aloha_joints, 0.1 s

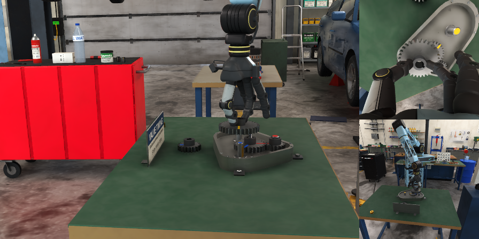R joints 61 53 39 120 112 -33 8, 540 -263 136, 0 -1 -100, -93 -36 0, 28, tips 0 -26 175, 30 95 177, 0 25 178, -30 95 177. Torso joints 740. Camera 1228 838 446, -40 -88 -24, -91 42 -3
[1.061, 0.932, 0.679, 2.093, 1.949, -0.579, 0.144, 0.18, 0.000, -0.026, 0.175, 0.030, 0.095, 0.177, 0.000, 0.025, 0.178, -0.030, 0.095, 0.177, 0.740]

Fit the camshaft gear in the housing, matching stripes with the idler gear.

[1.199, 0.939, 0.706, 2.093, 1.935, -0.599, -0.139, 0.08, 0.000, 0.002, 0.163, 0.030, 0.095, 0.177, 0.000, -0.020, 0.155, -0.030, 0.095, 0.177, 0.741]
